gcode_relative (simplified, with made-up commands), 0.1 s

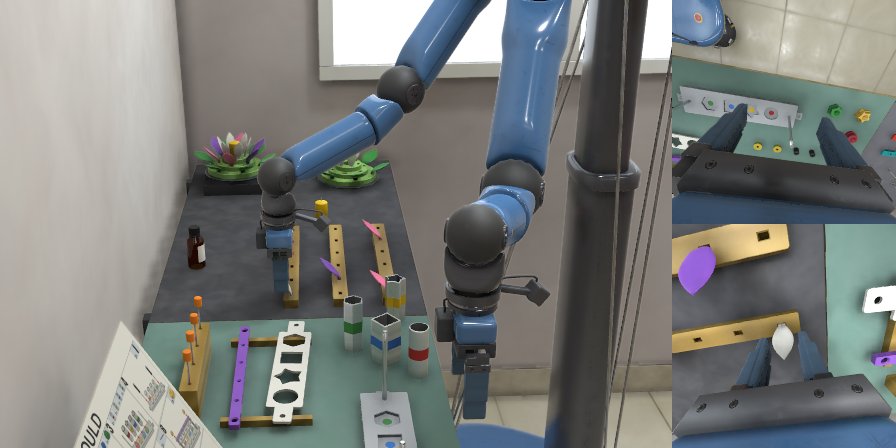R 528 68 871, 0 0 -100, -1 100 0, 38. L 255 699 1028, 0 0 -100, 0 100 0, 94. Base. Camera 446 1746 1729, -2 -92 -40, -100 2 -1

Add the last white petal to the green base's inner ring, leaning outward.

T1 G91 G1 X0.0 Y0.0 Z0.0 A0.0 B0.0 C0.0 S34.2
